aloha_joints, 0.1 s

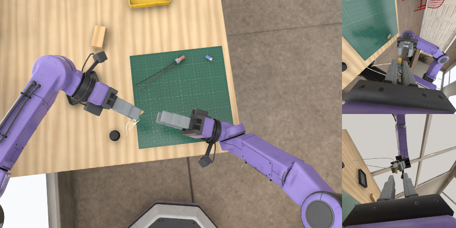R joints 95 9 34 74 -119 91 85, 558 71 171, 15 92 35, -3 -35 93, 25. L joints 95 41 73 65 10 -99 -157, 563 148 193, -30 -81 -51, -17 -48 86, 16. Torso joints 730. Camera 439 46 997, 16 1 -99, 7 -100 0
[1.659, 0.714, 1.274, 1.128, 0.181, -1.736, -2.746, 0.17, 1.660, 0.158, 0.591, 1.297, -2.079, 1.585, 1.484, 0.26, 0.730]

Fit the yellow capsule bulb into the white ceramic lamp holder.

[1.736, 0.772, 1.227, 1.202, 0.060, -1.660, -2.706, 0.00, 1.693, 0.259, 0.549, 1.370, -2.169, 1.654, 1.461, 0.26, 0.731]
